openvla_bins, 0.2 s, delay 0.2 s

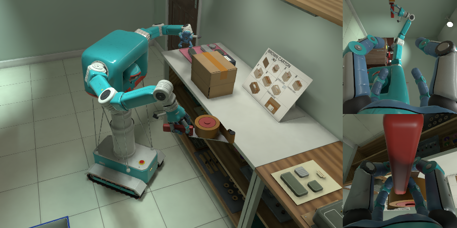R 54 68 1308, 40 75 53, 73 -61 31, 26, tips 0 -19 122, 20 0 122, 0 21 123, -20 0 122. L 91 -460 1921, -9 57 -81, 72 -53 -45, 66, tips 0 40 123, 40 0 123, 0 -39 123, -39 0 123. Base. Camera 1112, 2 -79 -61

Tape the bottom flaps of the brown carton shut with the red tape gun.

128 128 128 128 128 128 23 128 128 128 128 128 128 128 128 128 128 127 128 128 128 128 128 128 128 134 128 128 128 128 128 128 128 128 128 128 128 128 167 125 152
